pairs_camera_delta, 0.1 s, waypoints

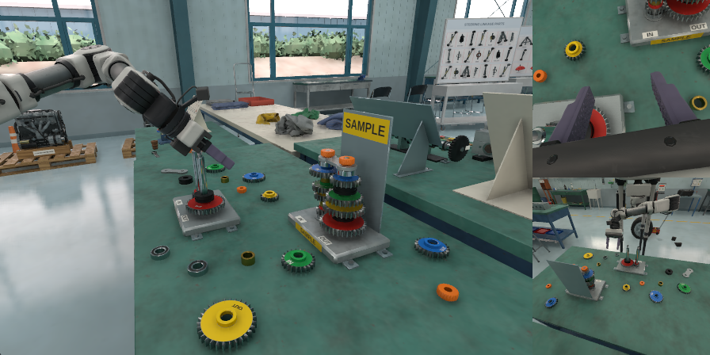R -101 -42 687, 65 54 54, 46 28 -84, 63. Base. Camera 389, -3 -94 -35

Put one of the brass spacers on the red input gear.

position x=+40 y=+82 z=-79 rotation rx=+0.5 ry=+4.8 rz=+1.8 | base forward=+0 left=+0 turn_left=+0.0
